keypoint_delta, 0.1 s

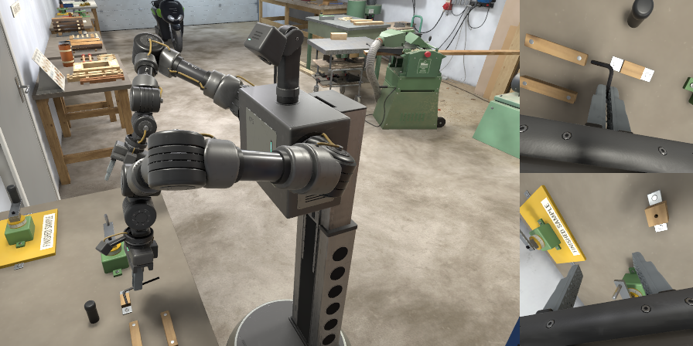R -460 633 1063, -45 87 -21, 85 49 18, 70. L -315 720 695, -14 98 -16, -49 8 87, 4. Base. Camera 807, 0 50 87, 100 0 0

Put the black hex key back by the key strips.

R500500499 L505514486525496462519490470 B500500500
